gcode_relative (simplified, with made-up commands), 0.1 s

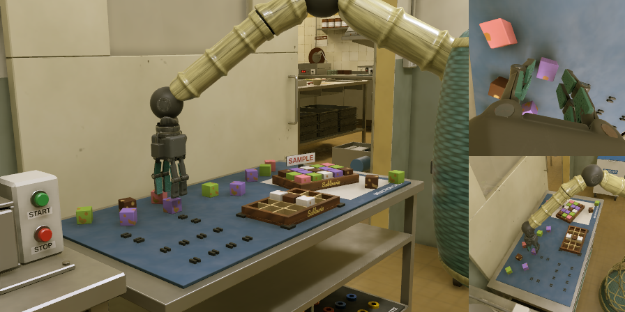R 857 88 75, 0 0 -100, -99 14 0, 52. Camera -27 1115 427, 54 -82 -19, -84 -55 -2

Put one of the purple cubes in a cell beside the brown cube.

G91 G1 X0.5 Y-0.4 Z-6.6 A0.0 B0.0 C0.3 S52.1
